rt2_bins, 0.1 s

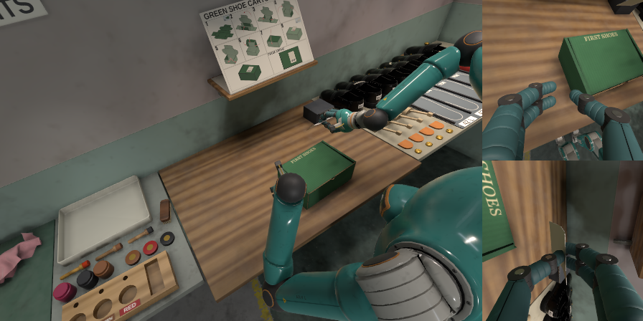R 582 -169 207, 87 0 -50, 50 1 87, 0, tips 0 -4 144, 12 7 146, -12 7 146. L 418 159 185, 50 -36 -79, -35 -92 19, 18, tips 0 18 145, 12 -17 147, -12 -17 146. Base. Camera 26 475 824, 66 -29 -70, -52 -85 -14

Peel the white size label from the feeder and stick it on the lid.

0 116 142 129 128 127 129 255 128 128 128 128 128 128 128 128 128 128 128 128 128 128 128 218 128 128 128 128 128 128 128 128 128 128 128 128
